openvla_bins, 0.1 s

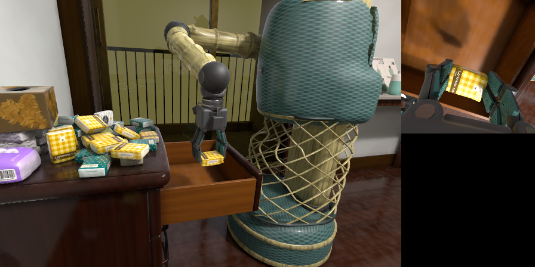R 26 62 639, -5 94 33, 94 -7 35, 68. Base. Camera 872, 3 -96 -29

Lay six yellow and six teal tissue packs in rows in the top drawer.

134 142 133 125 133 129 152 128 128 128
